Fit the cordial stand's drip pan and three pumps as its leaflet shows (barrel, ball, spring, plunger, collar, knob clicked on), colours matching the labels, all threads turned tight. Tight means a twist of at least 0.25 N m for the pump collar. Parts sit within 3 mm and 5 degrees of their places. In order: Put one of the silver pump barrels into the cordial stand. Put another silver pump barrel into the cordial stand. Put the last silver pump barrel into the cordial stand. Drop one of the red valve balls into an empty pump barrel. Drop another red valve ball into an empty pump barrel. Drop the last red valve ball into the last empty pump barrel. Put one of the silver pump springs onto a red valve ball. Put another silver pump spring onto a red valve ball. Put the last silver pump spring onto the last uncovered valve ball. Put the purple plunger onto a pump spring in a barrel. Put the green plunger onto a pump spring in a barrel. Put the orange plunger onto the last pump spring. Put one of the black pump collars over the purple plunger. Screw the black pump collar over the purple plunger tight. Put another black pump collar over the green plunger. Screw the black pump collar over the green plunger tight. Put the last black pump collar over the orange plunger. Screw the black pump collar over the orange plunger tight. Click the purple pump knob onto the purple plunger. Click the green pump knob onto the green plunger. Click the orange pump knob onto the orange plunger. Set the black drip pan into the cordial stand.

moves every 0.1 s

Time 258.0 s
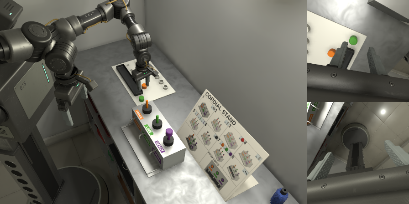C546 R438668402500600500479500402110e383588361 L486759527500600500422500437044e458665574

L491550525500492500500
L495544514
L498532506500498500500
L500517501
L500507499
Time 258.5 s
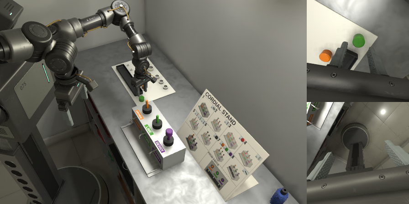C546 R438668402500600500479500402110e383588361 L484777534500600500427500432044e456675577

hold
hold
L500499500
L499504500
L498514499
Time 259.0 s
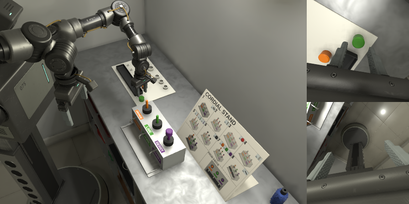C546 R438668402500600500479500402110e383588361 L484778534500600500427500432044e456676577

L498523499
L499527499
L500523500
L500516500e503506496
L500508500
